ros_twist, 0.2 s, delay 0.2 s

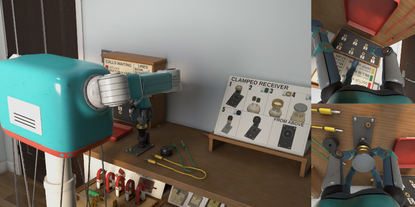R 490 -26 145, 0 2 -100, 62 79 1, 42, tips 0 -28 123, 29 0 123, 0 28 123, -27 0 123. L 473 256 204, 66 -3 -75, -71 31 -64, 36, tips 0 25 123, 95 0 110, 0 -25 123, -95 0 110. Base. Camera -809 -1094 800, 76 57 -32, 61 -79 1

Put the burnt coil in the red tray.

right_twist: {linear: {x: -0.011, y: -0.181, z: 0.028}, angular: {x: -0.01, y: -0.01, z: -0.31}}
right_gripper: {position: 0.028}
right_thumb: {thumb_x: 0.000, thumb_y: 0.000, thumb_z: 0.000}
right_index: {index_x: 0.000, index_y: 0.000, index_z: 0.000}
right_middle: {middle_x: 0.000, middle_y: 0.000, middle_z: 0.000}
right_ring: {ring_x: 0.000, ring_y: 0.000, ring_z: 0.000}
left_twist: {linear: {x: 0.004, y: -0.066, z: -0.004}, angular: {x: -0.01, y: 0.18, z: 0.00}}
left_gripper: {position: 0.037}
left_thumb: {thumb_x: 0.000, thumb_y: 0.000, thumb_z: 0.000}
left_index: {index_x: 0.000, index_y: 0.000, index_z: 0.000}
left_middle: {middle_x: 0.000, middle_y: 0.000, middle_z: 0.000}
left_ring: {ring_x: 0.000, ring_y: 0.000, ring_z: 0.000}
cmd_vel: {linear: {x: 0.000, y: 0.000}, angular: {z: 0.00}}
